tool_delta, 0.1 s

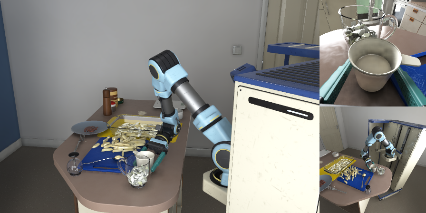R -67 636 1183, -49 43 -76, -84 -1 54, 80. Camera 1618, 0 30 95, 100 0 0

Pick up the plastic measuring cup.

R500500503
